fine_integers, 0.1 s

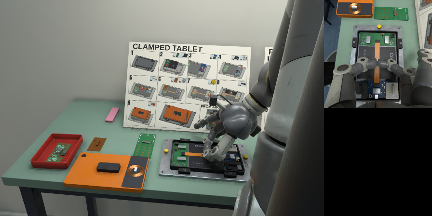R 437 -127 30, 26 50 -82, 88 -47 -1, 0, tips 0 -13 157, 30 110 168, 0 7 160, -30 111 168. Base. Camera -76 219 476, 82 -33 -46, -37 -93 2
43697,-12683,3014,-23490,-13989,-7211,0,0,-1329,15733,3034,11038,16811,0,745,15969,-3034,11122,16771,0,0,0

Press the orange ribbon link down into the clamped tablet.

43572,-12677,3148,-24177,-14553,-6004,1212,0,-1992,15734,3034,12383,15784,0,1765,15964,-3034,12140,15959,5,0,-5
